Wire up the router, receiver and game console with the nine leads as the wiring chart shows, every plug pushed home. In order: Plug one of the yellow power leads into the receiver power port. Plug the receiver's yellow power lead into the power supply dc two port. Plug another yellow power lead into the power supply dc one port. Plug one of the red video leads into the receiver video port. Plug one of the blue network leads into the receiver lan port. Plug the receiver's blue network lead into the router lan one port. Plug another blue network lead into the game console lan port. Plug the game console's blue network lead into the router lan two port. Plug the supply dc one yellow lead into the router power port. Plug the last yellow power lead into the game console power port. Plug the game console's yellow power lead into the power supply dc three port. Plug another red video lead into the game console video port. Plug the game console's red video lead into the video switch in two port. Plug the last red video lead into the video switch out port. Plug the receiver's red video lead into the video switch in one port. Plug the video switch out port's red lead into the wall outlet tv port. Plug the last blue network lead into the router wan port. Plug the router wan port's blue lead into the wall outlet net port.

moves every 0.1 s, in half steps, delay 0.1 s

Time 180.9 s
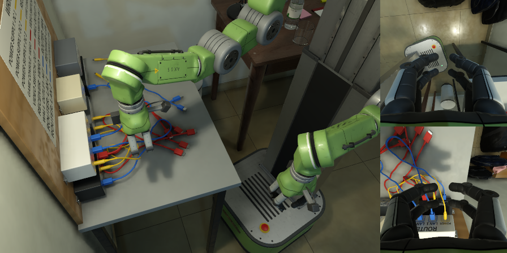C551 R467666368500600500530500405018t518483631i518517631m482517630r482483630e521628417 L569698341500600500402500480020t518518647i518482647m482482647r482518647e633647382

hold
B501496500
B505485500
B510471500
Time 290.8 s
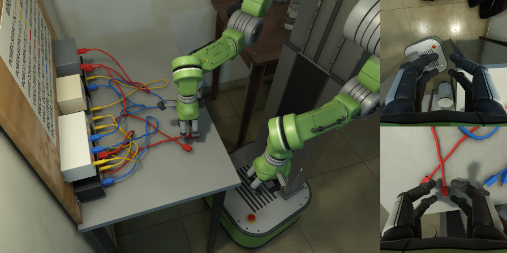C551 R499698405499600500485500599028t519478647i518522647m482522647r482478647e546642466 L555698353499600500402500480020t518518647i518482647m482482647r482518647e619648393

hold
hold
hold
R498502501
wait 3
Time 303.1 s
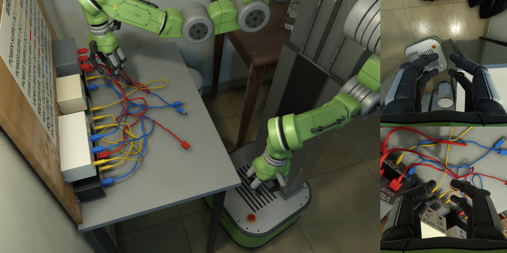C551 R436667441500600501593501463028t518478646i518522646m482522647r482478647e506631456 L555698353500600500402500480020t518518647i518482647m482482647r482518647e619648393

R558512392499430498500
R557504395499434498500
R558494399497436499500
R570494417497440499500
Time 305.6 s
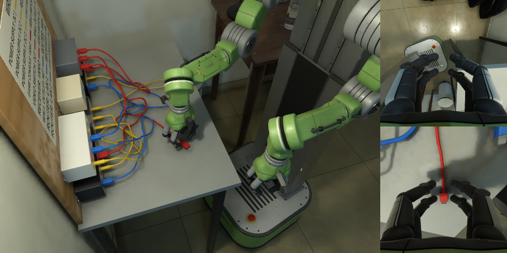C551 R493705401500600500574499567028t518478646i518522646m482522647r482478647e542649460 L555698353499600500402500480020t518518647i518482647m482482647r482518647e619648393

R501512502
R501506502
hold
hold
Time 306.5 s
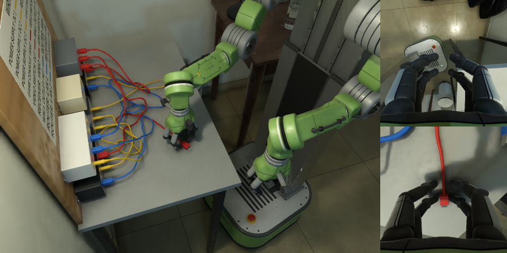C551 R493707401500600500574500567020t518483646i518518646m482518646r482481646e542650460 L555698353499600500402499480020t518518647i518482647m482482647r482518647e619648393

Rt500504500i500496500m500496500r500504500
Rt500504500i500496500m500496500r500504500
Rt500504500i500496500m500500501r500501500
Rt500504500i500496500m500501500r500499500
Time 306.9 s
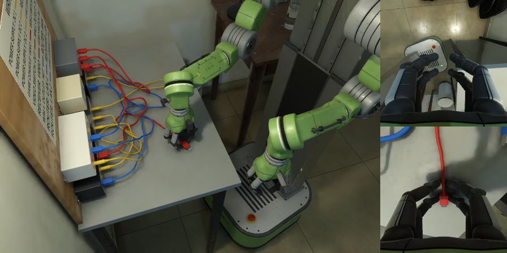C551 R493707401500600500574500567010t518488646i518514646m482517647r482483647e542650460 L555698353499600500402499480020t518518647i518482647m482482647r482518647e619648393

Rt500504500i500496500
Rt500504500i500496500
Rt500504500i500496500
Rt500504500i500496500
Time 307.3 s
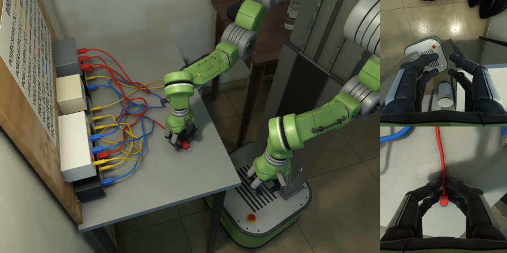C551 R493707401500600500574500567003t518491646i518510646m482518646r482483646e542650460 L555698353499600500402499480020t518518647i518482647m482482647r482518647e619648393

Rt500505500i500495500
Rt500505500
Rt500506499i500494499
Rt500507499i500493499
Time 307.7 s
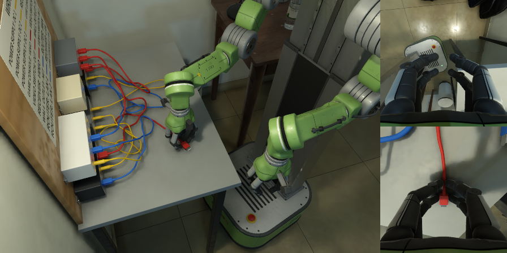C551 R493707401499600500574500567001t518493648i518510648m482518647r482482646e542650460 L555698353499600500402499480020t518518647i518482647m482482647r482518647e619648393

Rt500510495i500486494m500489496r500511496
Rt500527483i500463476m500465481r500535481
Rt500540468i500447452m500449461r500550461
R502506503t500544462i500444443m500446453r500552454
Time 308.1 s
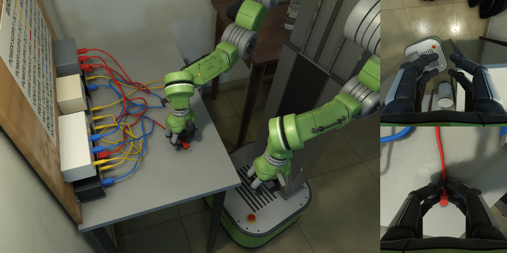C551 R493707401499600500574500567000t519494648i518510648m482516645r482486645e542650460 L555698353499600500402499480020t518518647i518482647m482482647r482518647e619648393

R501498502
R501488502i500446445
R501464502m500448454
R501448502
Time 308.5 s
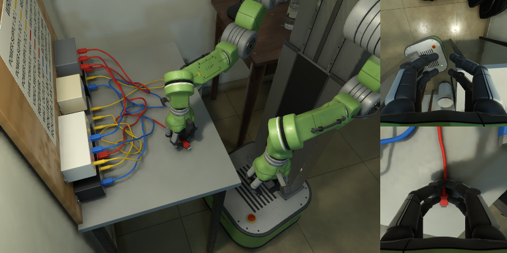C551 R493704401500600500574500567000t518495647i518508647m482515645r482486645e542649460 L555698353500600500402500480020t518518647i518482647m482482647r482518647e619648393

R500450500
R500464500
R500480500
hold
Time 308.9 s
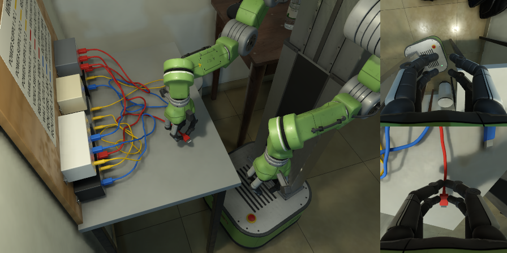C551 R493696401500600500574500567000t518495647i518508647m482515645r482486645e542646460 L555698353499600500402500480020t518518647i518482647m482482647r482518647e619648393

hold
hold
R495484503500506500500
R487462509500514500500
R468440514500528500500
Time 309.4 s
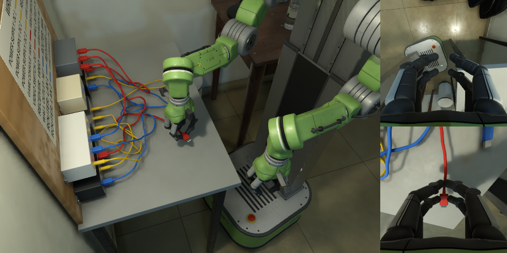C551 R493695401500600500576500566000t518495647i518508647m482515645r482486645e541645459 L555698353499600500402500480020t518518647i518482647m482482647r482518647e619648393

R448426520500544500500
R424426519500556500500
R407430516500562500500
R396436506500558500500
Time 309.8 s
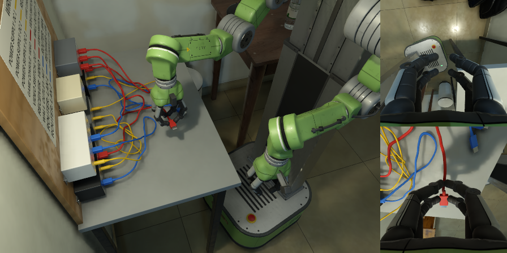C551 R482680405500600499592500540000t518495647i518508647m482515645r482486645e536639455 L555698353499600500402499480020t518518647i518482647m482482647r482518647e619648393

R393442499500554500500
R395458508500560500500
R400474523500568500500e432470480
R423498551498580501500
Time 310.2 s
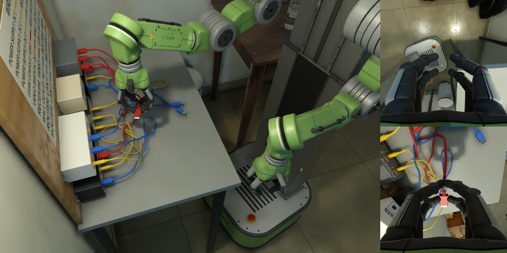C551 R456668406501600499599499489000t518495647i518508647m482515645r482486645e515629445 L555698352499600500402500480020t518518647i518482647m482482647r482518647e619647394

R446516577499592503500
R462524590499596503500
R463518589499594503500
R453510577501582502500
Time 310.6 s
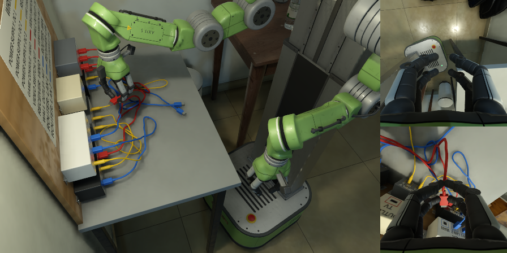C551 R445670420500600498576498435000t518495647i518508647m482515645r482486645e512633449 L555698353500600500402500480020t518518647i518482647m482482647r482518647e619647394

R440504561501566502500
R438504537501540502500
R448510515500518500500
R463510503
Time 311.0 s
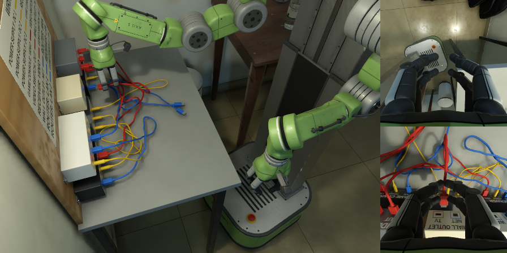C551 R431672434499600498535499406000t518495647i518508647m482515645r482486645e501636452 L555698353500600500402500480020t518518647i518482647m482482647r482518647e619647394

R481508496
R493502497
R502498499501500502500
Re516464502
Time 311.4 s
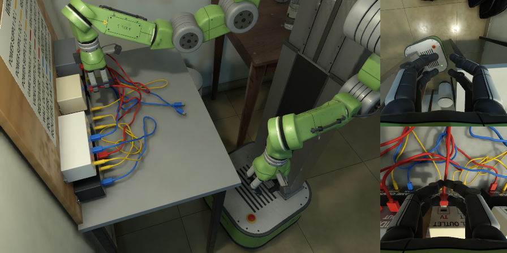C551 R427674434499600498534499406000t518495647i518508647m482515645r482486645e498636452 L555698353500600500402500480020t518518647i518482647m482482647r482518647e619647394

hold
R502500499
Re514466503
hold
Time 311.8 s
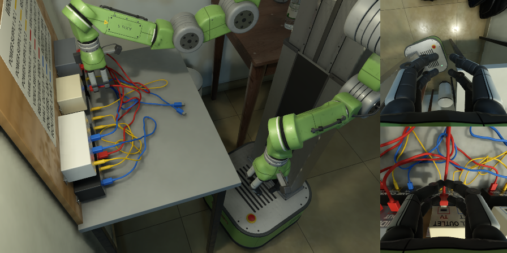C551 R427674434499600499534499406000t518495647i518508647m482515645r482486645e498636452 L555698353500600500402500480020t518518647i518482647m482482647r482518647e619647394

hold
R500498500
R497498499
R492496498
R489496498499500503500
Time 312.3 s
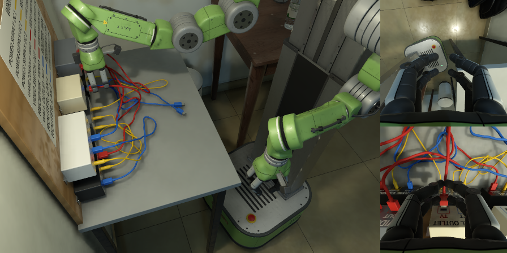C551 R426674433499600499534499406000t518495647i518508647m482515645r482486645e498636451 L555698353500600500402500480020t518518647i518482647m482482647r482518647e619647394

R488498496
R489498495
R493498497
R492498498
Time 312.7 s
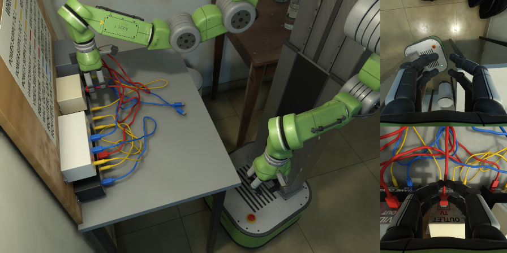C551 R424674433498600498534499406000t518495647i518508647m482515645r482486645e496636451 L555698353499600500402499480020t518518647i518482647m482482647r482518647e619647394

Re494486499
hold
hold
hold
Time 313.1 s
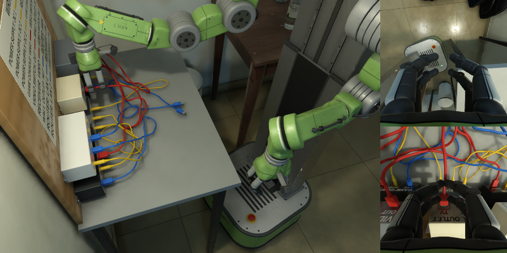C551 R423674433498600498534499406000t518495647i518508647m482515645r482486645e495635451 L555698353499600500402499480020t518518647i518482647m482482647r482518647e619647394

R492498498
R488498496
R484498494
R479498494
R482498495
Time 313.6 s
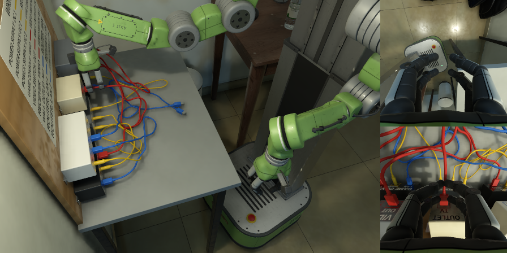C551 R422674432498600498534499406000t518495647i518508647m482515645r482486645e494634450 L555698353499600500402499480020t518518647i518482647m482482647r482518647e619647394

hold
R488500496
R492500498
R496500501
